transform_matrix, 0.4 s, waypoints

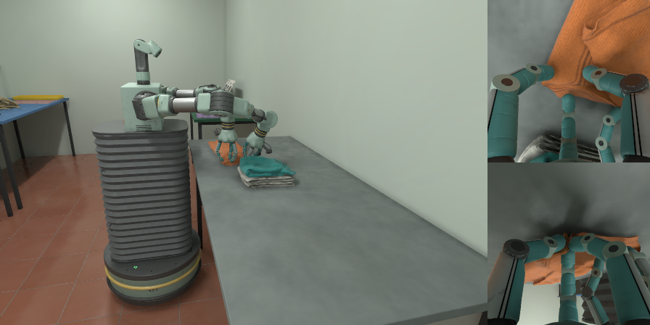R 507 -213 25, -29 36 -89, -96 -12 26, 4, tips 0 -12 144, 7 4 143, -9 4 143. L 408 -214 27, 0 0 -100, 49 87 0, 40, tips 0 28 147, 25 -14 147, -24 -14 147. Base. Camera 156 -1557 473, 23 92 -32, 97 -23 2
right matrix: 0.014 -0.957 -0.290 0.507 -0.924 -0.123 0.361 -0.213 -0.382 0.263 -0.886 0.025; gripper: 0.004; thumb: 0.000 -0.012 0.144; index: 0.007 0.004 0.143; middle: -0.009 0.004 0.143
left matrix: -0.873 0.488 0.002 0.408 0.488 0.873 0.003 -0.214 0.000 0.004 -1.000 0.027; gripper: 0.040; thumb: 0.000 0.028 0.147; index: 0.025 -0.014 0.147; middle: -0.024 -0.014 0.147
base: 0.000 0.000 0.000

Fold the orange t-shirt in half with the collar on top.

right matrix: 0.014 -0.957 -0.291 0.507 -0.924 -0.123 0.362 -0.213 -0.382 0.263 -0.886 0.025; gripper: 0.012; thumb: 0.000 0.007 0.132; index: -0.016 -0.009 0.125; middle: 0.014 -0.009 0.125
left matrix: -0.873 0.488 0.003 0.409 0.488 0.873 0.003 -0.214 -0.001 0.004 -1.000 0.016; middle: -0.024 -0.013 0.147
